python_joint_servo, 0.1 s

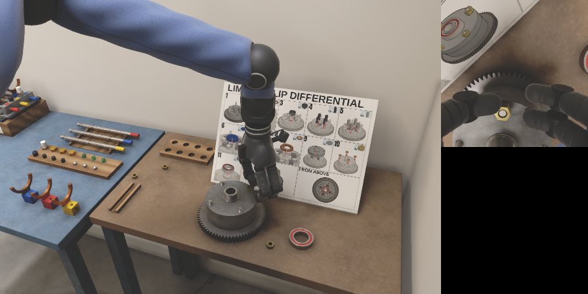R joints 113 15 110 96 62 19 -32, 561 -810 879, 0 0 -100, -98 -18 0, 24, tips 0 -26 160, 15 21 160, -15 20 160. Torso joints 616. Base. Camera -132 -588 1524, 81 -15 -57, -22 -97 -6
arm.servo_j([1.968, 0.254, 1.924, 1.678, 1.075, 0.325, -0.556])
arm.gripper.move(0.024)
arm.move_thumb(0.000, -0.026, 0.160)
arm.move_index(0.015, 0.021, 0.160)
arm.move_middle(-0.015, 0.020, 0.160)
torso.move(0.616)
base.move(0.000, 0.000, 0.000)

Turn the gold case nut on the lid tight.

arm.servo_j([1.963, 0.269, 1.933, 1.627, 1.075, 0.341, -0.524])
arm.gripper.move(0.018)
arm.move_thumb(0.000, -0.020, 0.158)
arm.move_index(0.015, 0.020, 0.160)
base.move(0.000, 0.000, -0.001)
